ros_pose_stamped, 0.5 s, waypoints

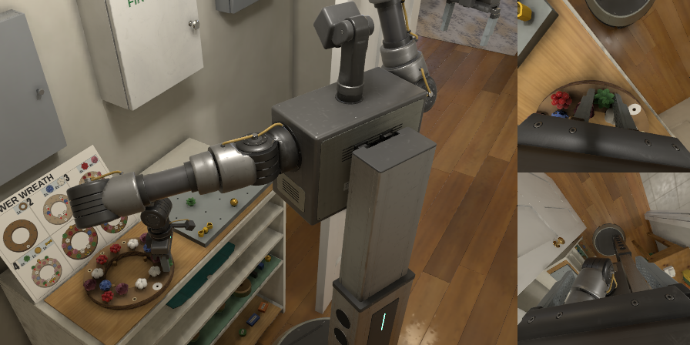R 30 -372 1486, 2 11 -99, -100 -7 -3, 110. L 285 458 894, 0 0 -100, -85 53 0, 33. Base. Camera -736 764 2031, 67 -42 -62, -55 -83 -3
right_pose: {position: {x: 0.0295, y: -0.3721, z: 1.4862}, orientation: {x: -0.730, y: 0.681, z: 0.030, w: 0.045}}
right_gripper: {position: 0.1100}
left_pose: {position: {x: 0.2854, y: 0.4575, z: 0.8940}, orientation: {x: -0.484, y: 0.875, z: 0.001, w: 0.001}}
left_gripper: {position: 0.0332}
base: {forward: 0.0000, left: 0.0000, turn_left: 0.000}

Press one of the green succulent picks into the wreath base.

right_pose: {position: {x: 0.0297, y: -0.3722, z: 1.4862}, orientation: {x: -0.730, y: 0.681, z: 0.030, w: 0.045}}
left_pose: {position: {x: 0.2855, y: 0.4577, z: 0.8888}, orientation: {x: -0.484, y: 0.875, z: 0.000, w: 0.002}}
left_gripper: {position: 0.0232}
base: {forward: -0.0001, left: 0.0000, turn_left: 0.000}
